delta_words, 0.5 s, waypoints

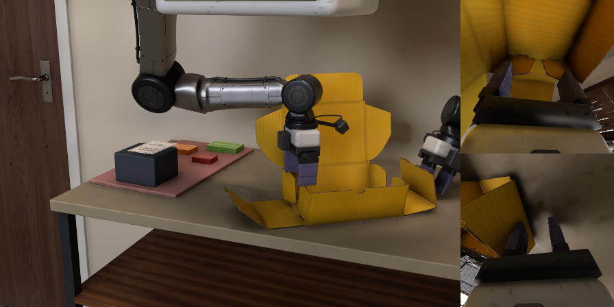R 463 413 1185, -36 93 -9, 90 37 22, 39. L 150 361 1115, 0 100 1, 20 1 -98, 83. Base. Camera 451, 0 27 96, 100 0 0

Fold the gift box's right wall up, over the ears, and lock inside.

R left 43 up 52 near 11 tipaway 0 open 25 L left 6 down 18 near 1 tipnear 1 open 2 B500500500
